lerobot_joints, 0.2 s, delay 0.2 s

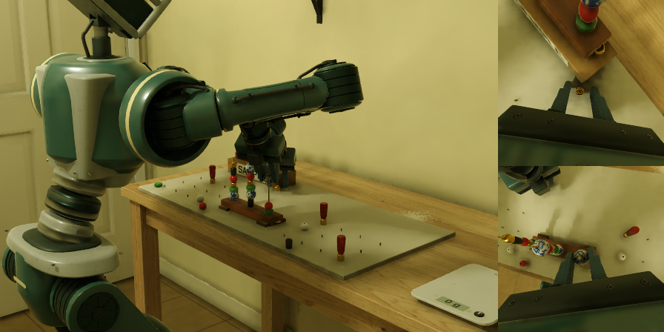R joints 103 37 -111 128 -120 63 75, 421 -68 130, 45 21 -87, 43 -90 1, 26. L joints 88 10 -112 67 -114 74 106, 610 111 37, 39 32 -87, 63 -77 -1, 36. Torso joints 329. Base. Camera -619 -1265 590, 61 75 -26, 77 -63 -1
{"right_j1.pos": 103.5, "right_j2.pos": 36.6, "right_j3.pos": -111.2, "right_j4.pos": 128.2, "right_j5.pos": -119.9, "right_j6.pos": 62.8, "right_j7.pos": 75.4, "right_grip.pos": 23, "left_j1.pos": 87.9, "left_j2.pos": 10.3, "left_j3.pos": -112.2, "left_j4.pos": 67.5, "left_j5.pos": -114.1, "left_j6.pos": 74.4, "left_j7.pos": 105.6, "left_grip.pos": 32, "t1.pos": 328.9, "forward.pos": 0.0, "left.pos": 0.0, "turn_left.pos": 0.0}

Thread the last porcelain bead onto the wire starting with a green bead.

{"right_j1.pos": 97.7, "right_j2.pos": 35.3, "right_j3.pos": -115.3, "right_j4.pos": 126.5, "right_j5.pos": -129.3, "right_j6.pos": 60.5, "right_j7.pos": 79.1, "right_grip.pos": 19, "left_j1.pos": 87.0, "left_j2.pos": 10.0, "left_j3.pos": -112.5, "left_j4.pos": 66.8, "left_j5.pos": -114.7, "left_j6.pos": 73.6, "left_j7.pos": 105.9, "left_grip.pos": 32, "t1.pos": 329.6, "forward.pos": 0.0, "left.pos": 0.2, "turn_left.pos": 0.0}
